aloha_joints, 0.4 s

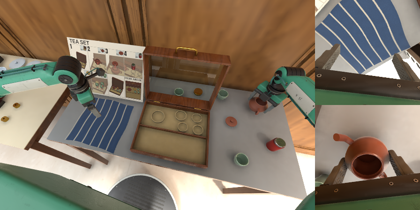R joints 84 44 -101 56 -85 75 -129, 728 -459 862, 0 0 -100, -63 -78 0, 85. L joints 65 65 -67 132 83 -96 22, 420 281 964, -1 -1 -100, -67 -74 1, 110. Torso joints 645. Base. Camera 193 -109 1507, 49 19 -85, 32 -95 -2
[1.128, 1.142, -1.169, 2.307, 1.441, -1.679, 0.386, 1.00, 1.461, 0.766, -1.759, 0.977, -1.485, 1.305, -2.257, 0.77, 0.645, 0.000, 0.000, 0.000]

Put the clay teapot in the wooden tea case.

[1.128, 1.142, -1.169, 2.305, 1.441, -1.679, 0.385, 1.00, 1.525, 0.922, -1.775, 1.439, -1.561, 1.325, -2.252, 0.73, 0.645, 0.000, 0.000, 0.000]
